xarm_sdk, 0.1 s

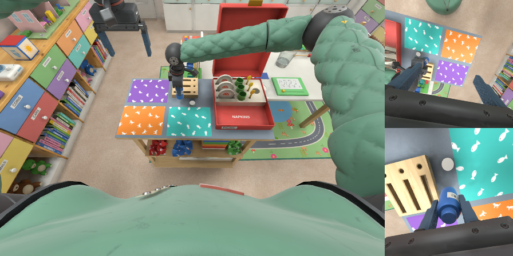R 695 71 863, 0 0 -100, -100 0 0, 41. L 578 204 1162, 0 0 -100, 0 100 0, 110. Base. Head 0 60. Camera 131 3 1456, 49 0 -87, 0 -100 0
right.set_servo_cartesian([694.9, 71.4, 862.9, 179.8, 0.0, -90.2])
right.set_gripper_position(317)
left.set_servo_cartesian([578.4, 203.5, 1162.3, -179.9, 0.1, -180.0])
left.set_gripper_position(850)
base.move(0.0, 0.0, 0.0)
head.move(0.0, 60.2)

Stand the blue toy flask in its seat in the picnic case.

right.set_servo_cartesian([695.9, 68.4, 903.5, 179.8, -0.1, -90.8])
right.set_gripper_position(288)
